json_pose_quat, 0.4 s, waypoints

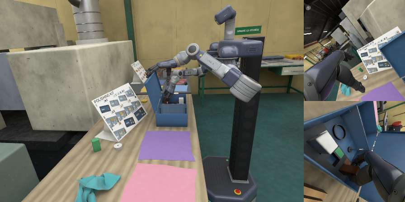R 472 -162 79, 52 -15 -84, 1 99 -16, 25, tips 15 26 124, 24 67 125, 6 66 125, -10 43 56, -22 42 51. L 459 330 373, 42 1 -91, -91 -1 -42, 96, tips 15 12 123, 21 -106 124, 4 -106 125, -13 -107 122, -28 -104 102. Base. Camera 310 1266 603, 19 -92 -35, -98 -18 -8
{"right": {"position": [0.472, -0.162, 0.079], "rotation": [0.269, -0.015, 0.960, -0.080], "gripper": 0.025, "thumb": [0.015, 0.026, 0.124], "index": [0.024, 0.067, 0.125], "middle": [0.006, 0.066, 0.125], "ring": [-0.010, 0.043, 0.056], "little": [-0.022, 0.042, 0.051]}, "left": {"position": [0.459, 0.330, 0.373], "rotation": [0.155, -0.694, 0.686, -0.152], "gripper": 0.096, "thumb": [0.015, 0.012, 0.123], "index": [0.021, -0.106, 0.124], "middle": [0.004, -0.106, 0.125], "ring": [-0.013, -0.107, 0.122], "little": [-0.028, -0.104, 0.102]}, "base": [0.000, 0.000, 0.000]}

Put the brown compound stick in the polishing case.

{"right": {"position": [0.472, -0.161, 0.078], "rotation": [0.269, -0.015, 0.960, -0.079], "gripper": 0.011, "thumb": [0.019, 0.043, 0.119], "index": [0.022, 0.056, 0.122], "middle": [0.006, 0.059, 0.122], "little": [-0.021, 0.041, 0.052]}, "left": {"position": [0.460, 0.330, 0.373]}}
